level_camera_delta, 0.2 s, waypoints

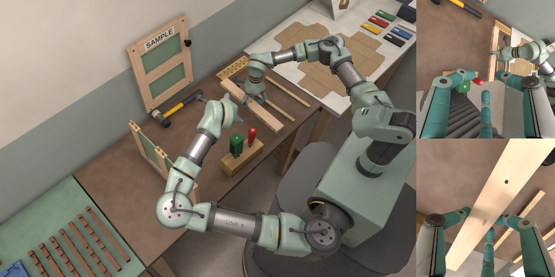R 172 1151 931, 0 100 -3, 77 2 64, 38, tips 0 -38 146, 14 17 142, -13 17 142. L 43 880 669, 15 77 63, 7 -64 77, 44, tips 0 30 147, 26 -15 147, -26 -15 147. Base. Camera 1233, -3 84 54, 100 3 0

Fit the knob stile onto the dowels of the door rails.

R500434501486539498485t500520494i497490498m503490497 L520496501506500506501i500499500m499500500 B500500500
